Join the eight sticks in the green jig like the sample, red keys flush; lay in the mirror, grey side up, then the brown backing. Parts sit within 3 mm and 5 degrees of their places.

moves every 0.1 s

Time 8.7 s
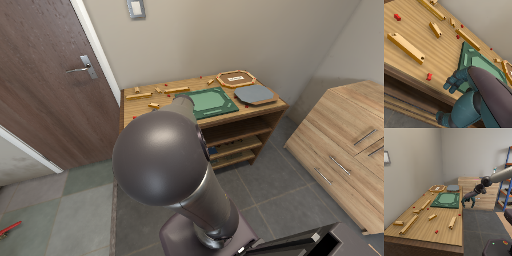C547 R482628374500600500479500598044t515517624i523576625m506576625r490540566l479539560e492534270

hold
R501499500
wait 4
R502499499
hold
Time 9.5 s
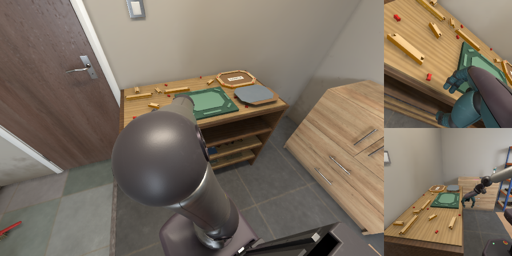C547 R482628374500600500479500598044t515517624i523576625m506576625r490540566l479539560e492534270

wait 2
R501500500
R501499500501500500500
R499497501502500501500
R497494502502499502500
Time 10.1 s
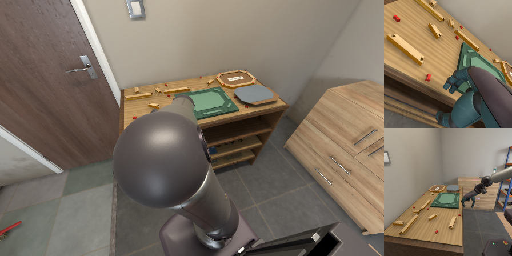C547 R482627374500600501479499598044t515517624i523576625m506576625r490540566l479539560e492534270

R495491504503499503500
R493487505505498503500e505498496
R491483506506498504500e505499494
R489480507507497505500e507498493
